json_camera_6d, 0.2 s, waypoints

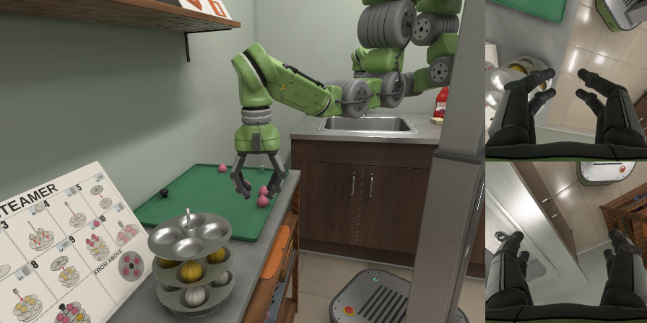R 574 -262 1477, 5 94 33, -73 26 -63, 126, tips 18 -74 147, 18 74 147, -18 74 147, -18 -74 147. L 35 61 647, 5 94 33, 100 -2 -8, 34, tips 19 25 147, 18 -25 146, -18 -25 146, -18 25 146. Base. Camera 490, -5 -94 -33
{"right": {"position": [0.574, -0.262, 1.477], "rotation": [0.683, 0.213, -0.699, -0.729, 0.263, -0.632], "gripper": 0.126, "thumb": [0.018, -0.074, 0.147], "index": [0.018, 0.074, 0.147], "middle": [-0.018, 0.074, 0.147], "ring": [-0.018, -0.074, 0.147]}, "left": {"position": [0.035, 0.061, 0.647], "rotation": [0.072, -0.335, 0.939, 0.996, -0.023, -0.084], "gripper": 0.034, "thumb": [0.019, 0.025, 0.147], "index": [0.018, -0.025, 0.146], "middle": [-0.018, -0.025, 0.146], "ring": [-0.018, 0.025, 0.146]}, "base": [0.000, 0.000, 0.000]}

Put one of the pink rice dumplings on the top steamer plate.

{"right": {"position": [0.570, -0.262, 1.478], "rotation": [0.683, 0.211, -0.699, -0.729, 0.264, -0.632], "gripper": 0.126, "thumb": [0.018, -0.074, 0.147], "index": [0.018, 0.074, 0.147], "middle": [-0.018, 0.074, 0.147], "ring": [-0.018, -0.074, 0.147]}, "left": {"position": [0.032, 0.063, 0.649], "rotation": [0.072, -0.336, 0.939, 0.996, -0.026, -0.086], "gripper": 0.034, "thumb": [0.019, 0.025, 0.147], "index": [0.018, -0.025, 0.146], "middle": [-0.018, -0.025, 0.146], "ring": [-0.018, 0.025, 0.147]}, "base": [0.000, 0.000, 0.000]}
